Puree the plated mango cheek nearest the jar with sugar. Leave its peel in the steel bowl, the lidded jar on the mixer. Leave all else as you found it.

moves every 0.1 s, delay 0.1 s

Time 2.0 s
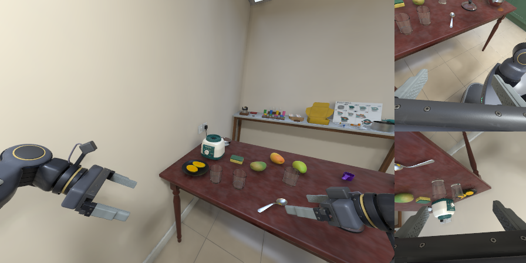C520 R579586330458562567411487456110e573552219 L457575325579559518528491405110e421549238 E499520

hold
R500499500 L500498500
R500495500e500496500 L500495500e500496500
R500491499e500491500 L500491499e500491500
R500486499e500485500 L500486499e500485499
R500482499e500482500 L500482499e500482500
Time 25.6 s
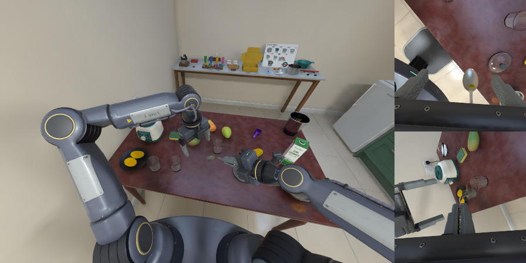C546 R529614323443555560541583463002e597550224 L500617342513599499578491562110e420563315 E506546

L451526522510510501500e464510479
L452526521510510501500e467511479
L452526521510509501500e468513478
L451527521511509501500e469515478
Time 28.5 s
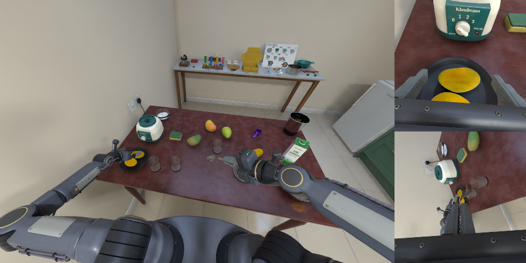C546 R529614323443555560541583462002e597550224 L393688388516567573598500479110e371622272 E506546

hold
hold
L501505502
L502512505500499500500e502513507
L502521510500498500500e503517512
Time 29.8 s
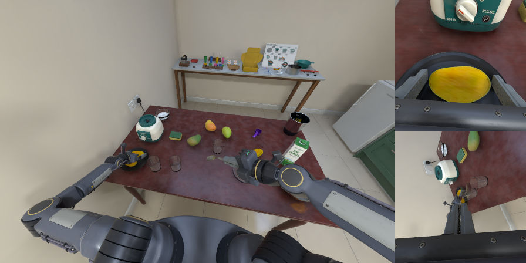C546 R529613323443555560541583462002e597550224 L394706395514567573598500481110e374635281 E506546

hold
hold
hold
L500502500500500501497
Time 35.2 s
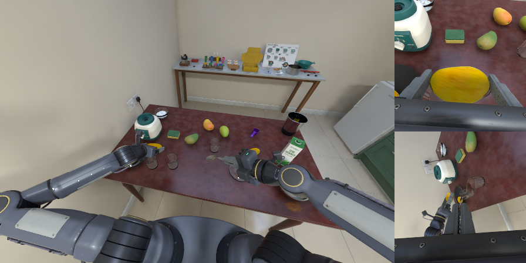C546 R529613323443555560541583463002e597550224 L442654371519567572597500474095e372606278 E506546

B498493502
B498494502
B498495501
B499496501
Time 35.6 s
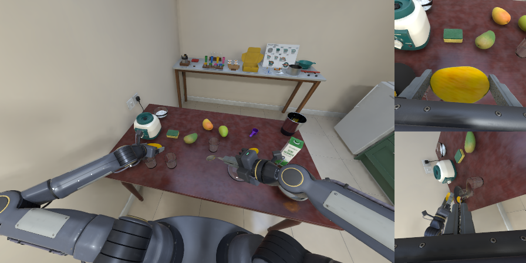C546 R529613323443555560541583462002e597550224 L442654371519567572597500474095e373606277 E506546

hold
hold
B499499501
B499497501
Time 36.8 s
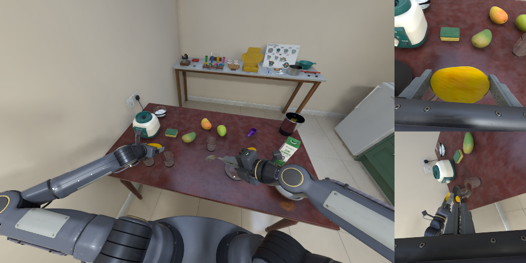C546 R529613323443555560541583463002e597550224 L442654371519567572597500474095e372606278 E506546

B497490503
B497490503
B498491503
B498491502
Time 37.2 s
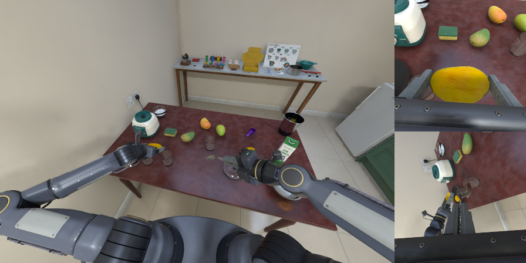C546 R529613323443555560541583462002e597550224 L442654371519567572597500474095e372606278 E506546

B498493502
B498494502
B499496502
B499497501
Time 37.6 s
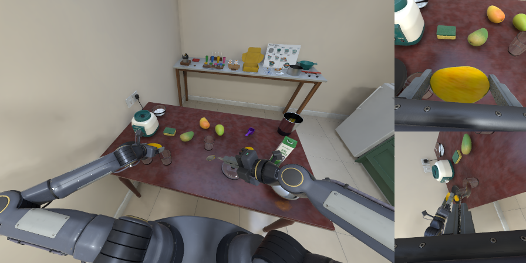C546 R529613323443555560541583463002e597550224 L442654371519567572597500474095e372606278 E506546

hold
B500499500
B500498500
B499496501
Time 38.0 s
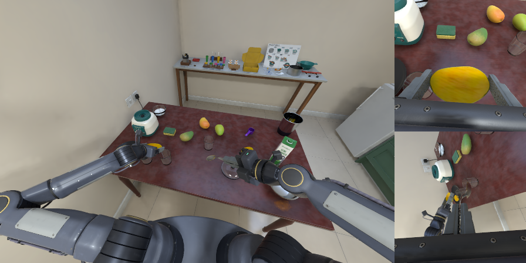C546 R529613323443555560541583463002e597550224 L442654371519567572597500474095e372606278 E506546

B498494502
B498493502
B498492502
B498491503
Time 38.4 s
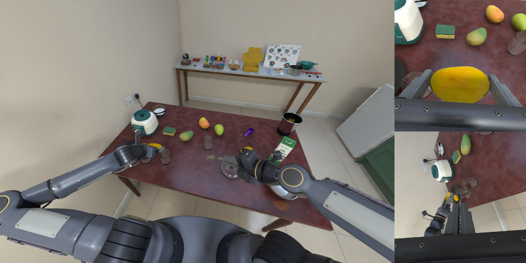C546 R529613323443555560541583462002e597550224 L442654371519567572597500474095e372606278 E506546

B498490503
B497490503
B497490503
B497490503
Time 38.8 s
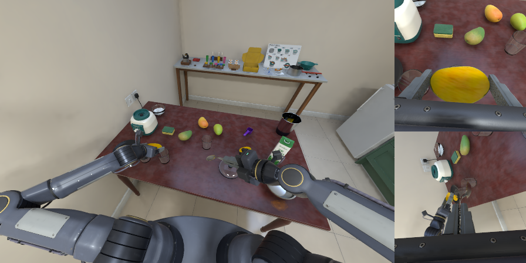C546 R529613323443555560541583462002e597550224 L442654371519567572597500474095e372606277 E506546

B498490503
B498490503
B498491503
B498492502
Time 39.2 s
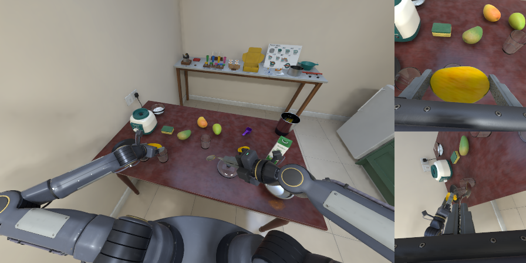C546 R529613323443555560541583462002e597550224 L442654371519567572597500474095e372606278 E506546

B498494502
B498495502
B499497501
hold
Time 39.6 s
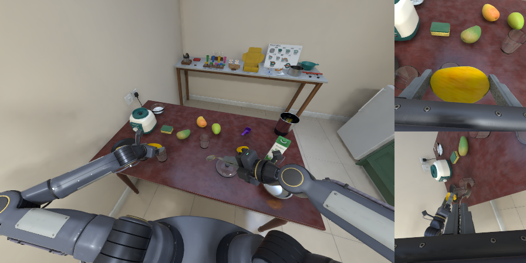C546 R529613323443555560541583462002e597550224 L442654371519567572597500474095e372606278 E506546

B500499500
B499498501
B499497501
B499495501
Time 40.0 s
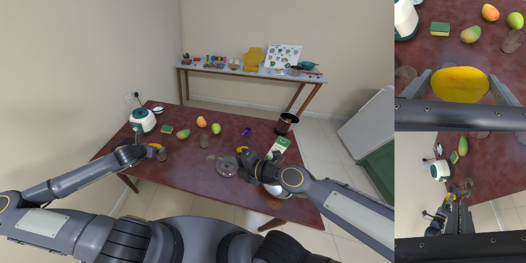C546 R529613323443555560541583462002e597550224 L442654371519567572597500474095e373606277 E506546

B499494502
B498492502
B497492503
B497490503
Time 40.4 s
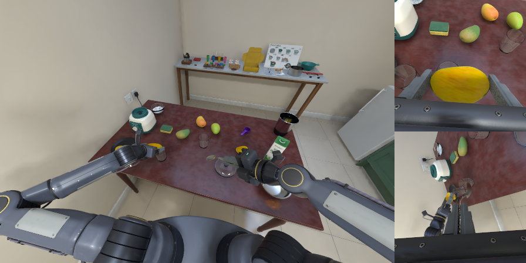C546 R529613323443555560541583462002e597550224 L442654371519567572597500474095e372606277 E506546

B497490503
B498490503
B498490503
B497489503
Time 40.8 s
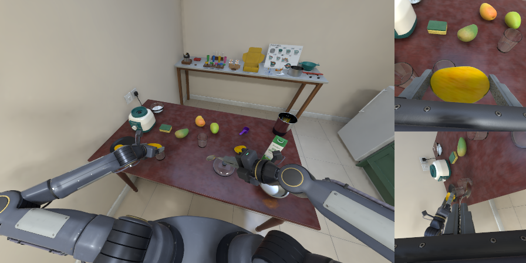C546 R529613323443555560541583463002e597550224 L442654371519567572597500474095e372606278 E506546

B497490503
B497491503
B498492502
B498493502
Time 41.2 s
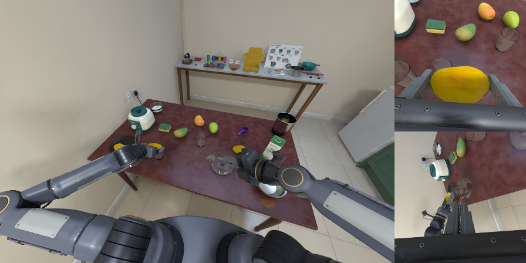C546 R529613323443555560541583463002e597550224 L442654371519567572597500474095e373606277 E506546

B499494502
B499495502
hold
B499499500
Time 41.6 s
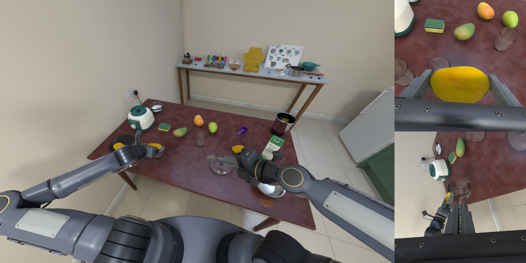C546 R529613323443555560541583462002e597550224 L442654371519567572597500474095e372606278 E506546

B500499500
B500498501
B499496501
B498494501
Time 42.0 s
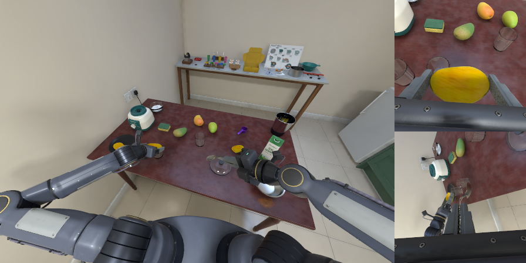C546 R529613323443555560541583462002e597550224 L442654371519567572597500474095e373606277 E506546

B498493502
B498492503
B498491503
B497490503
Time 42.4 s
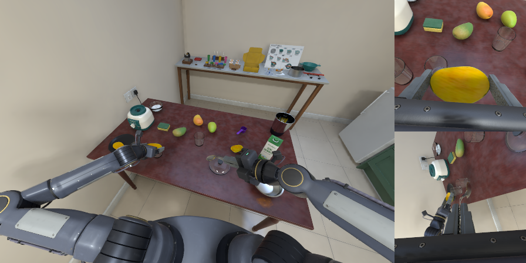C546 R529613323443555560541583462002e597550224 L442654371519567572597500474095e372606278 E506546

B497490503
B497490503
B498490503
B498490503
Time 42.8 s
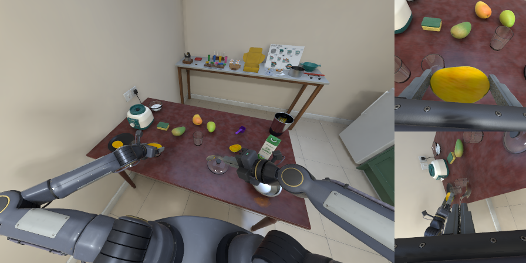C546 R529613323443555560541583463002e597550224 L442654371519567572597500474095e372606278 E506546

B498490503
B497491503
B497492502
B498493502
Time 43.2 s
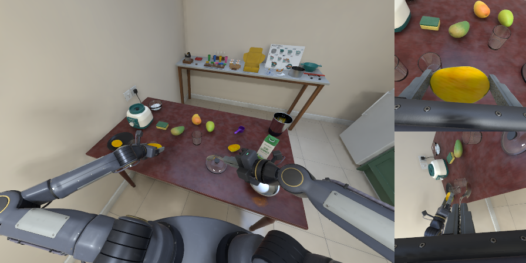C546 R529613323443555560541583462002e597550224 L442654371519567572597500474095e372606277 E506546

B499495501
B499496501
hold
hold
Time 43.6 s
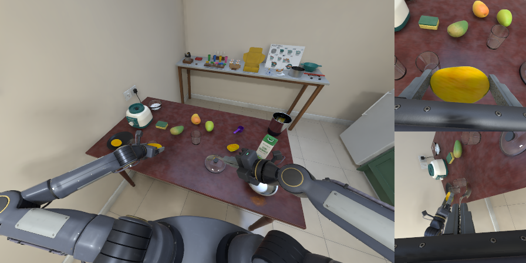C546 R529613323443555560541583462002e597550224 L442654371519567572597500474095e372606277 E506546

B500499501
B500497501
B499495502
B498494502
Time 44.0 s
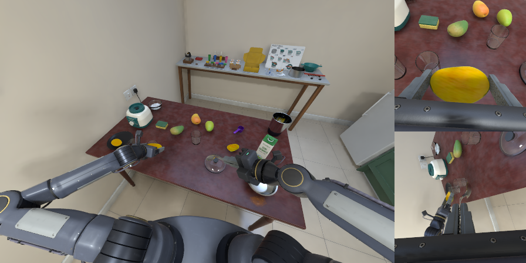C546 R529613323443555560541583462002e597550224 L442654371519567572597500474095e373606278 E506546

B498493502
B498492502
B498491503
B497490503
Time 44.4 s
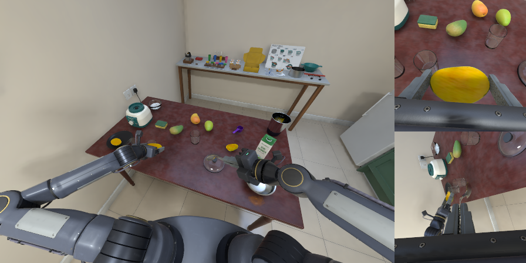C546 R529613323443555560541583462002e597550224 L442654371519567572597500474095e373606278 E506546

B497489503
B497489503
B497490503
B497490503
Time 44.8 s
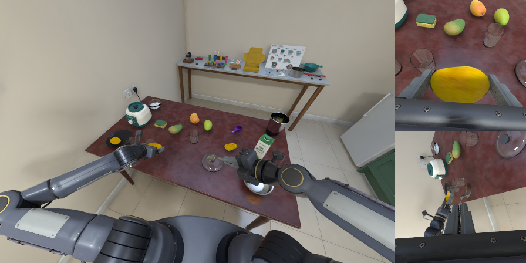C546 R529613323443555560541583463002e597550224 L442654371519567572597500474095e372606278 E506546

B498491503
B498491503
B498493502
B498494502
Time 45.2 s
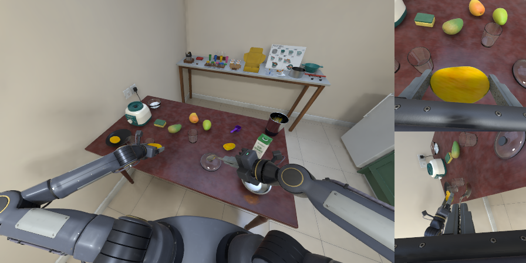C546 R529613323443555560541583462002e597550224 L442654371519567572597500474095e372606278 E506546

B499496501
B500497501
hold
B500499500
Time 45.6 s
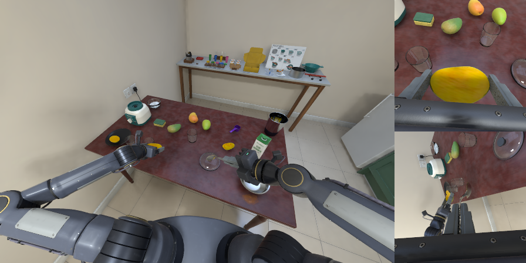C546 R529613323443555560541583463002e597550224 L442654371519567572597500474095e372606278 E506546

B499498500
B499496501
B498494502
B498493502
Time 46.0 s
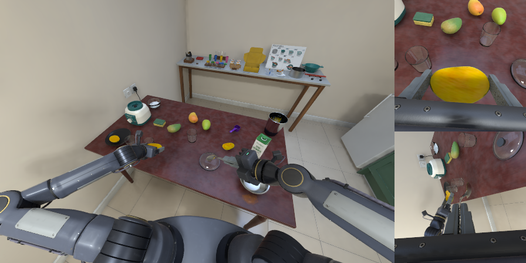C546 R529613323443555560541583462002e597550224 L442654371519567572597500474095e373606278 E506546

B498492502
B498491503
B497490503
B497490503
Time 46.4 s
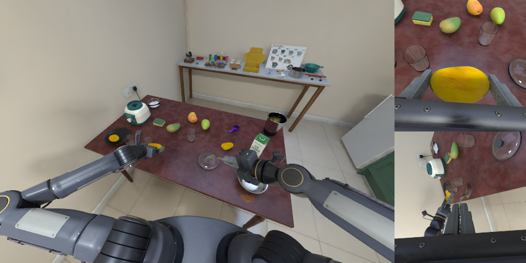C546 R529613323443555560541583462002e597550224 L442654371519567572597500474095e373606278 E506546

B497490503
B498490504
B498489503
B498490503
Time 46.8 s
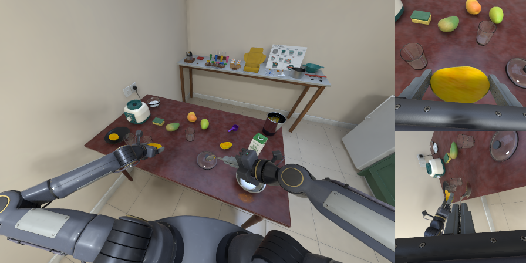C546 R529613323443555560541583462002e597550224 L442654371519567572597500474095e372606278 E506546

B497491502
B498493503
B498494502
B499495502
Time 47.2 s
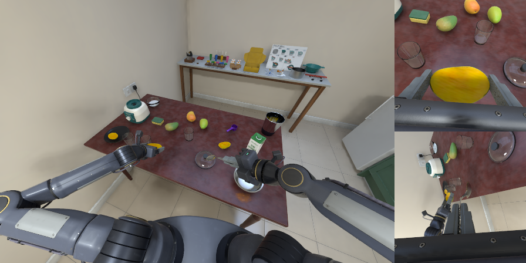C546 R529613323443555560541583463002e597550224 L442654371519567572597500474095e373606278 E506546

B499496501
hold
hold
B499499500
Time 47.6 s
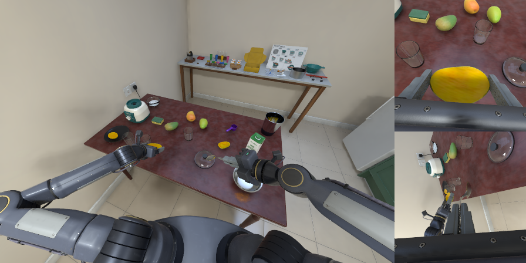C546 R529613323443555560541583462002e597550224 L442654371519567572597500474095e372606278 E506546

B499497501
B499495501
B499493502
B498492502
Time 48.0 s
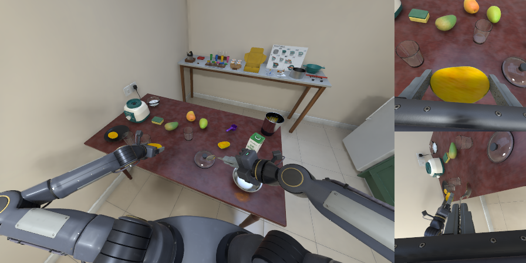C546 R529613323443555560541583462002e597550224 L442654371519567572597500474095e373606278 E506546

B497491503
B497491503
B497490503
B498490503
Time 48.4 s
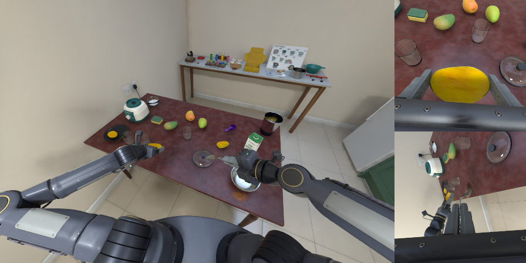C546 R529613323443555560541583462002e597550224 L442654371519567572597500474095e372606278 E506546

B498489503
B497489503
B497490503
B497491503
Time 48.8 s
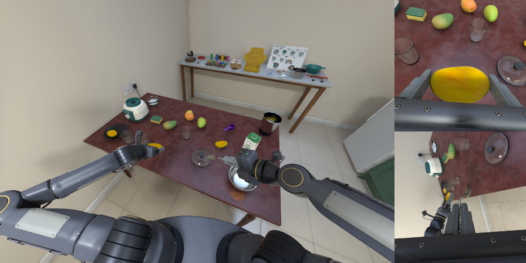C546 R529613323443555560541583462002e597550224 L442654371519567572597500474095e372606277 E506546

B498492502
B498493502
B499495502
B499496502
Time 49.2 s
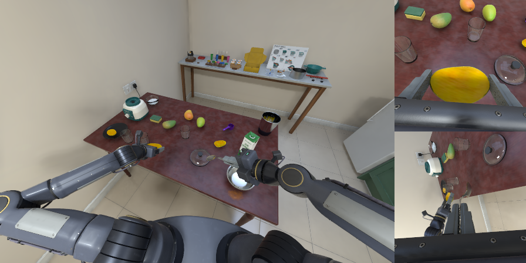C546 R529613323443555560541583463002e597550224 L442654371519567572597500474095e372606278 E506546

hold
hold
B500499500
hold
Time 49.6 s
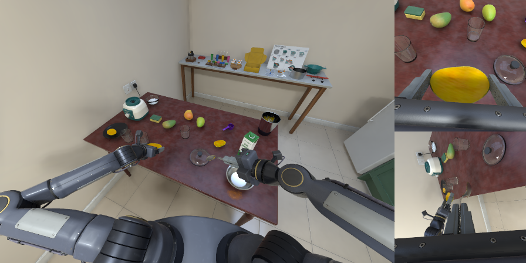C546 R529613323443555560541583463002e597550224 L442654371519567572597500474095e372606278 E506546

B500498500
B499498501
B499497501
B499496501
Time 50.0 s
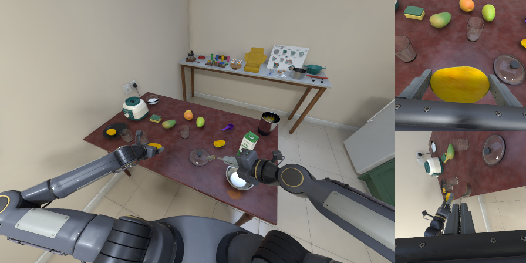C546 R529613323443555560541583462002e597550224 L442654371519567572597500474095e372606277 E506546

B499495501
B498495502
B498494502
B498494502
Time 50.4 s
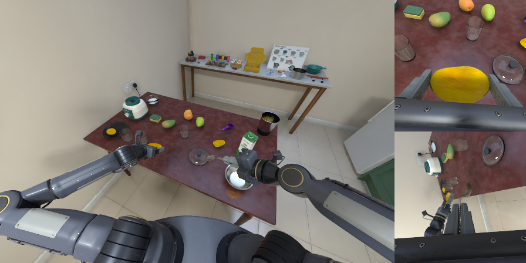C546 R529613323443555560541583462002e597550224 L442654371519567572597500474095e372606277 E506546

B499493502
B498492502
B498491502
B498491503
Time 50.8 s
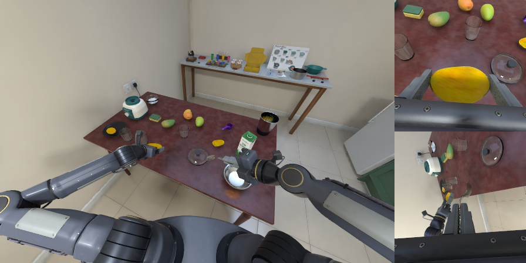C546 R529613323443555560541583462002e597550224 L442654371519567572597500474095e373606277 E506546

B498491503
B497490503
B497490503
B497489503
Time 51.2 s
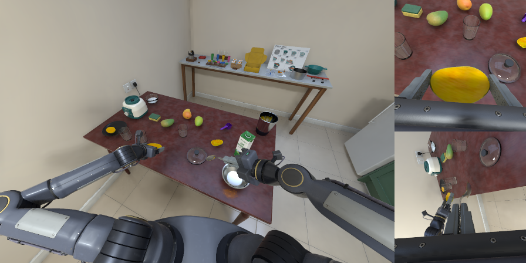C546 R529613323443555560541583462002e598550224 L442654371519567572597500474095e373606277 E506546

B497488503
B497487504
B497487504
B496487504
